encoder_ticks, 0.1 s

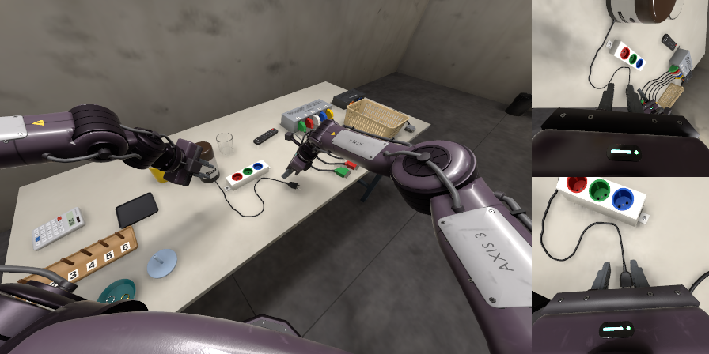R joints 93 -4 -132 39 -30 43 85, 670 48 79, 7 44 -89, 97 -23 -4, 35. L joints -5 112 1 130 -38 0 33, 484 280 224, 55 -24 -80, 79 -17 59, 22. Torso joints 773. Camera 134 20 633, 66 14 -74, 21 -98 0
3101,2007,542,2497,1712,2533,3013,35,1991,3327,2056,3528,1621,2046,2427,22,773

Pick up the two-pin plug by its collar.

3047,1977,520,2418,1749,2552,2983,35,1990,3294,2013,3534,1676,1988,2338,22,773
